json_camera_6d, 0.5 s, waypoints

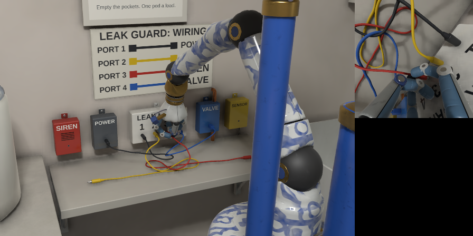R -24 67 1387, -10 82 57, -33 -57 75, 14, tips 0 29 103, 7 -2 129, -9 -1 129. Camera 613, 1 -94 -35
{"arm": {"position": [-0.024, 0.067, 1.387], "rotation": [-0.938, 0.116, -0.327, -0.333, -0.565, 0.755], "gripper": 0.014, "thumb": [0.000, 0.029, 0.103], "index": [0.007, -0.002, 0.129], "middle": [-0.009, -0.001, 0.129]}}

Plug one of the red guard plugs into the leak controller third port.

{"arm": {"position": [-0.031, 0.061, 1.404], "rotation": [-0.938, 0.116, -0.326, -0.332, -0.566, 0.754], "gripper": 0.013, "thumb": [0.000, 0.028, 0.102], "index": [-0.007, -0.002, 0.119], "middle": [0.007, -0.001, 0.117]}}
